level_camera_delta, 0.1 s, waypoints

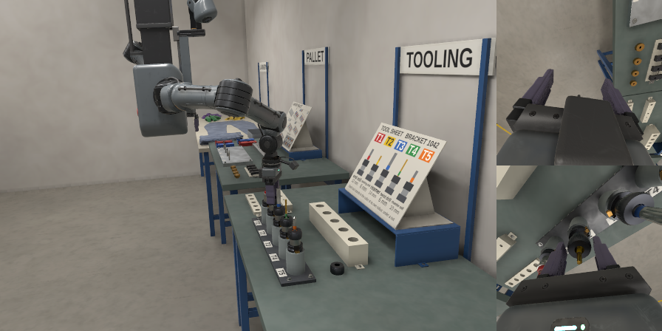R 65 480 1385, 0 100 0, -31 0 -95, 51. L -358 337 2223, 0 100 0, 97 0 -25, 94. Base. Camera 1446, -1 25 97, 100 5 0

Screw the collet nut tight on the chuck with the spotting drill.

R500499500500424500500 L500499500 B499500500
